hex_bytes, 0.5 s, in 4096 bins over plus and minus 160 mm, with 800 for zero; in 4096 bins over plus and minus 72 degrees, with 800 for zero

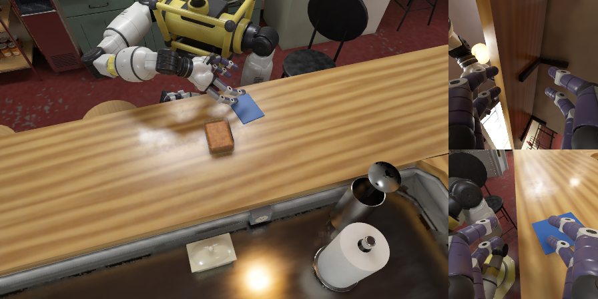R 42 1021 1046, 82 54 20, 19 8 -98, 125, tips 29 -76 235, 29 75 235, -29 77 234, -29 -75 235. L -216 1234 1033, 40 -48 -78, 13 87 -47, 124, tips 30 75 235, 29 -75 235, -29 -75 235, -29 74 234. Camera 2152, 0 83 55, 100 0 0

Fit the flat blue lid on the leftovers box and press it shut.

7C47ED7B88047EB7F861280080080080080080080080080080080080080A7C57FB80F8027E762D800800800800800800800800800800800800
